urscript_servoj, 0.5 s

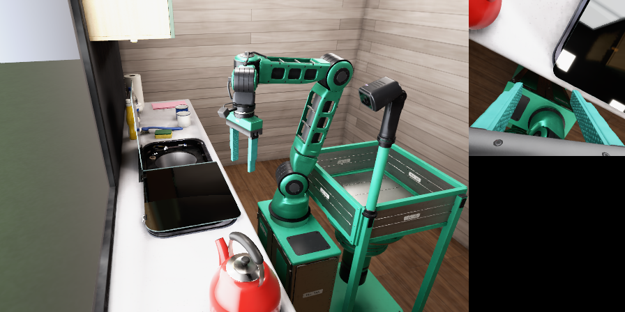R joints 16 -19 19 109 -65 84 48, 516 80 258, 1 0 -100, 34 -94 1, 81. Camera 792 967 762, -24 -86 -46, -96 27 0
servoj([0.2735, -0.3247, 0.3394, 1.9056, -1.1426, 1.4595, 0.8458])
rq_move(94)

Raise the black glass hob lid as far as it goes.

servoj([0.6314, -0.6315, 0.6761, 2.1361, -0.7207, 1.2979, 0.1944])
rq_move(142)
